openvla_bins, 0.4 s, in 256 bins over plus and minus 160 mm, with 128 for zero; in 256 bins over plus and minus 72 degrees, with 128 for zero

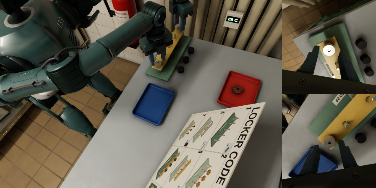R 68 -138 717, 14 50 86, 89 -44 11, 38. L 174 -313 805, 13 50 86, 40 76 -50, 40. Base. Camera 655, -14 -49 -86

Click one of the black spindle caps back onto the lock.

110 163 86 128 128 128 88 136 136 107 131 140 148 93 128 128 128
